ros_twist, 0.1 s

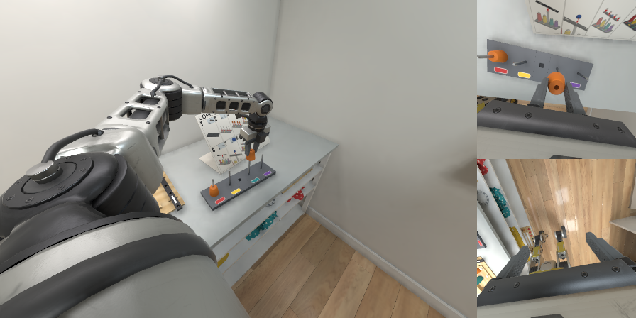R 375 -152 391, 0 0 -100, 0 -100 0, 110. L 490 444 169, 2 17 -99, 100 -8 1, 32. Base. Head 49 38. Camera 97 66 552, 51 60 -62, 76 -65 0

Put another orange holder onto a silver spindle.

right_twist: {linear: {x: 0.000, y: 0.000, z: 0.000}, angular: {x: 0.00, y: 0.00, z: 0.00}}
right_gripper: {position: 0.110}
left_twist: {linear: {x: 0.000, y: 0.000, z: 0.000}, angular: {x: 0.00, y: 0.00, z: 0.00}}
left_gripper: {position: 0.022}
cmd_vel: {linear: {x: 0.225, y: 0.000}, angular: {z: 0.02}}
head: {pan: 0.00, tilt: 0.00}
